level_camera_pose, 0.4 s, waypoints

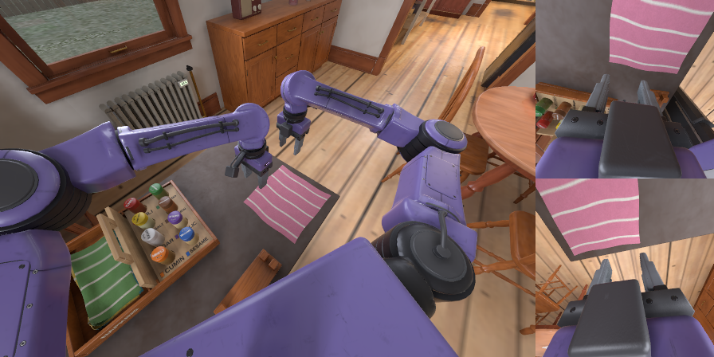R 79 455 458, 0 100 1, -76 0 65, 52. L -39 456 320, -1 100 0, 76 0 -65, 52. Base. Head -25 55. Camera 636, 0 82 57, 100 0 0
R520614364500600501424500565052 L490614330499600500576500435052 B500500500 E500500

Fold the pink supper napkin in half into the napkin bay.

R534644353500600500424500565052 L504644318500600500576500435052
